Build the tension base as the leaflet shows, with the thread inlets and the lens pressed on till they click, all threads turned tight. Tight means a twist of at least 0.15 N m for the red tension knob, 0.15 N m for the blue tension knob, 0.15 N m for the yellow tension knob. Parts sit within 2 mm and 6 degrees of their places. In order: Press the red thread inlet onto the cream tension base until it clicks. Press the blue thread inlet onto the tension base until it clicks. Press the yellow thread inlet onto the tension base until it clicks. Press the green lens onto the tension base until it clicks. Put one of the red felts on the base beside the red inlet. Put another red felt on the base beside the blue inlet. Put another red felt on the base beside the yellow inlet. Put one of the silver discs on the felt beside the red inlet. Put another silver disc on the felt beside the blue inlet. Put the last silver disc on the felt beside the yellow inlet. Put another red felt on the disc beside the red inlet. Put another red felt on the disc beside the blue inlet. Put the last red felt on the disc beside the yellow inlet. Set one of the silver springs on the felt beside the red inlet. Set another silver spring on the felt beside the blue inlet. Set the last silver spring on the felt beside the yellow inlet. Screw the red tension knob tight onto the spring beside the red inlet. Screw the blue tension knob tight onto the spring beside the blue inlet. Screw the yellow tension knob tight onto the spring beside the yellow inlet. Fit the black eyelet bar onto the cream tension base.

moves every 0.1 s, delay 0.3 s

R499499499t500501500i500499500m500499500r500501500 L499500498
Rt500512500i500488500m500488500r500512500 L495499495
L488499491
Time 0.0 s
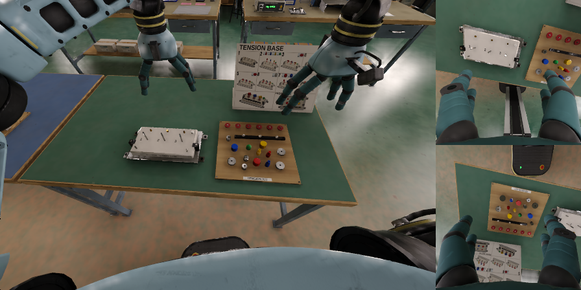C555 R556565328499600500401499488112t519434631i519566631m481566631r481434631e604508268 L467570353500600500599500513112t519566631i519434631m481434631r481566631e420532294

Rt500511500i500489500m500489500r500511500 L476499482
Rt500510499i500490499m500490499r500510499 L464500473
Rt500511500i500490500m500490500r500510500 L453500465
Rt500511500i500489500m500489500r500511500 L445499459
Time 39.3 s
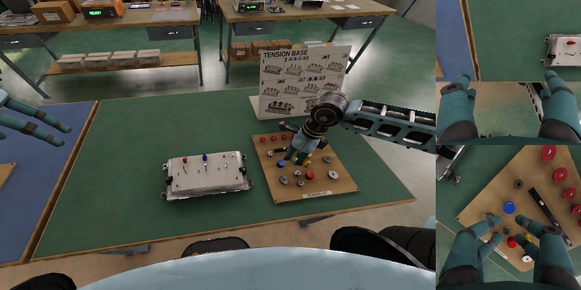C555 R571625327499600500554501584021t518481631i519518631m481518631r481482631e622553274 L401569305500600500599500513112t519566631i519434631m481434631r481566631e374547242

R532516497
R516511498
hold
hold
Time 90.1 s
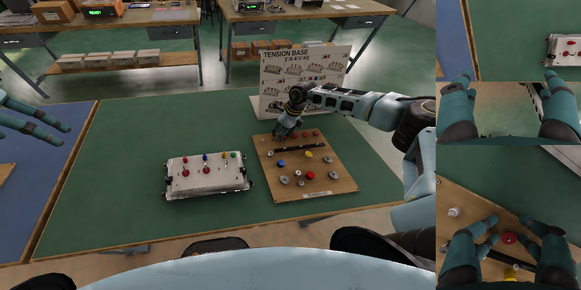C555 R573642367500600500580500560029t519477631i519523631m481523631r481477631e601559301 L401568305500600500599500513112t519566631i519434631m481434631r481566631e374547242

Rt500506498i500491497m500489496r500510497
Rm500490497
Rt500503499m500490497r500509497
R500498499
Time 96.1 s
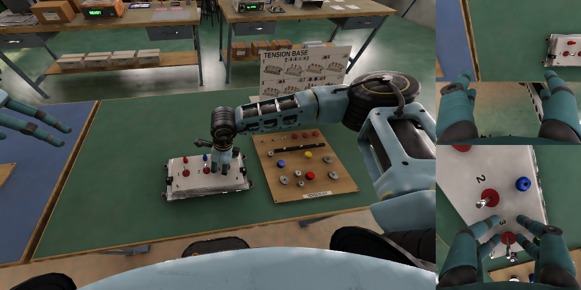C555 R505633323500600500524500597029t519477631i519522631m481519630r481480630e577554313 L401569305500600500599500513112t519566631i519434631m481434631r481566631e374547241

Rm500502501r500498501
Rm500503502r500497502
Rm500504502r500496502
hold
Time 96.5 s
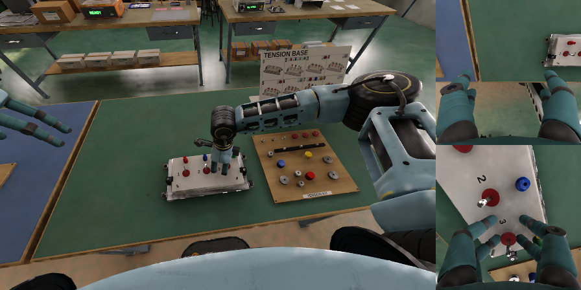C555 R505632323500600500524500597034t519475631i519525631m481521629r481479629e577554313 L401569305500600500599500513112t519566631i519434631m481434631r481566631e374547241

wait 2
R501489499t500496500i500504500m500504500r500496500
R503478499500501500500
R511464497500506500500t500497500i500503500
R523459494500513500500
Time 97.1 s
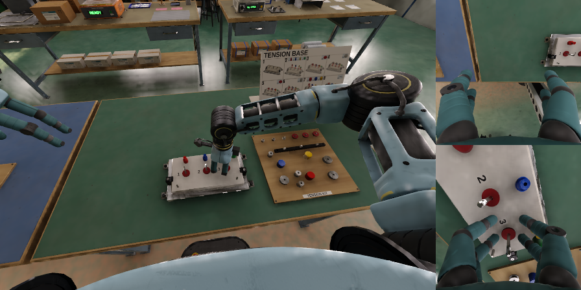C555 R505632323500600500524500597034t519475631i519525631m481525631r481476631e577554313 L401569305500600500599500513112t519566631i519434631m481434631r481566631e374547241

R544471489500526500500
R563491484499538500500e557494471
R575508481499546500500e565502460
R579517480499549499500
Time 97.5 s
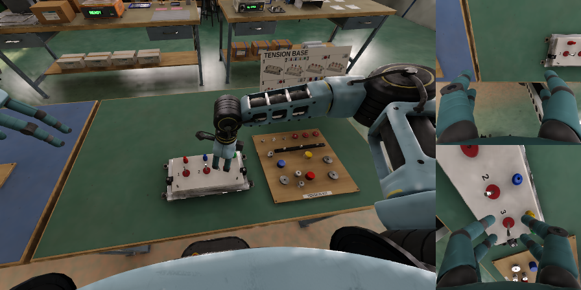C555 R508622322500600500530500595040t519472631i519528631m481528631r481472631e582549312 L401569305500600500599500513112t519566631i519434631m481434631r481566631e374547241

R578521480499549499500
R577522480499548499500
R572523480499545499500
R565524482500541499500
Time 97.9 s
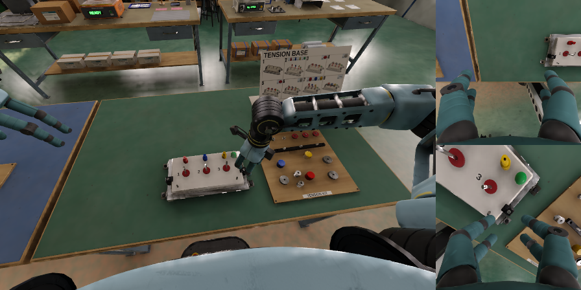C555 R531621316499600501572500570041t519471631i519528631m481528631r481472631e604549299 L401569305500600500599500513112t519566631i519434631m481434631r481566631e374547242

R549524486500531499500
R532522491500520499500
R516514495
R506507498499504499500
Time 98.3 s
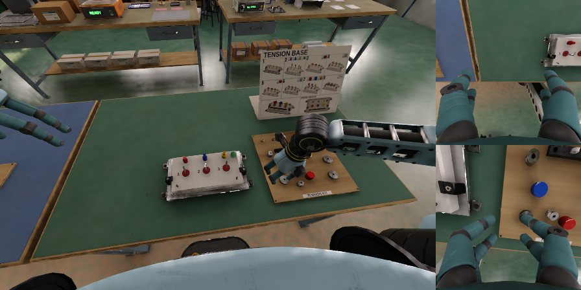C555 R556629310499600500598501522041t519471631i519528631m481528631r481472631e622555274 L401568305500600500599500513112t519566631i519434631m481434631r481566631e374547242

hold
R501500499
hold
hold
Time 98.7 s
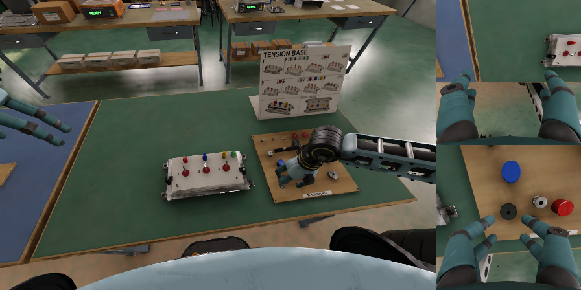C555 R564635308499600500600501504041t519471631i519528631m481528631r481472631e625557266 L401569305500600500599500513112t519566631i519434631m481434631r481566631e374547242

hold
hold
hold
hold
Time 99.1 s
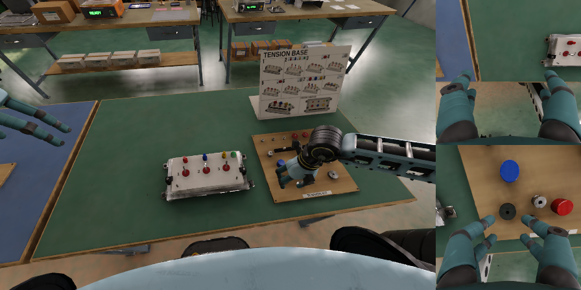C555 R564635308500600500600500504041t519471631i519528631m481528631r481472631e625557267 L401569305500600500599500513112t519566631i519434631m481434631r481566631e374547242

R499500499
hold
hold
hold
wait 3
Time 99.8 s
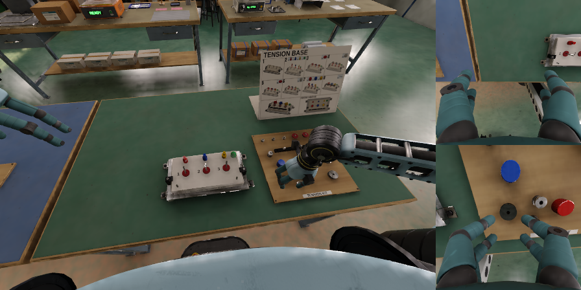C555 R564635308500600500600500504041t519471631i519528631m481528631r481472631e624557267 L401569305500600500599500513112t519566631i519434631m481434631r481566631e374547242

hold
hold
R500507499
R499515499
R499521499
R500520500501500500500
R500514499
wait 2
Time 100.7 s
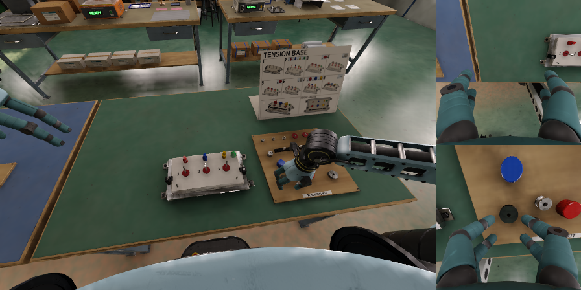C555 R564639308500600499600500504041t519471631i519528631m481528631r481472631e624557269 L401569305500600500599500513112t519566631i519434631m481434631r481566631e374547242

Rr500499500
hold
Rt500506500i500494500m500494500r500506500
Rt500502500i500498500m500498500r500502500
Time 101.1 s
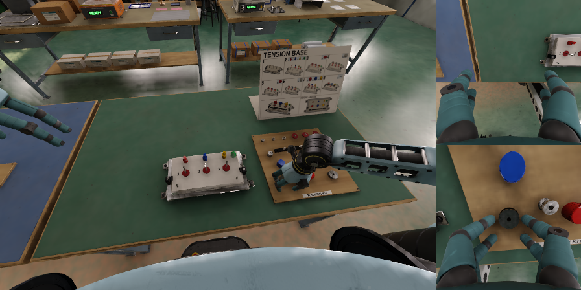C555 R564643308500600500600500504041t519472631i519529631m481529631r481472631e623558270 L401569305500600500599500513112t519566631i519434631m481434631r481566631e374547242

Rt500504499i500493499m500494499r500506499
Rt500504499i500493499m500494499r500506499
hold
Ri500494499r500504499
Rt500502500i500494499m500497500r500504500
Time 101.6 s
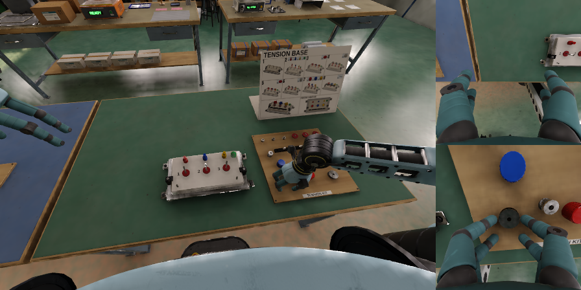C555 R564643308500600500600500503035t519475631i519526631m481525631r481476631e623558270 L401569305500600500599500513112t519566631i519434631m481434631r481566631e374547242

R500501499t500502500
Rt500503500m500498500
Rr500502500
Ri500495500m500498500
R501499499t500503499i500494499
R501496499
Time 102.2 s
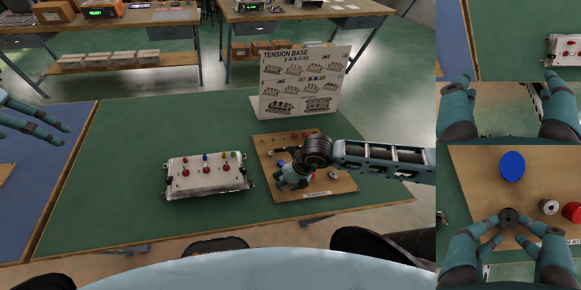C555 R564643308500600500600500503028t519478630i519523630m481519630r481482630e623558270 L401569305500600500599500513112t519566631i519434631m481434631r481566631e374547242

R500494499
R500492499
R500494499
hold
hold
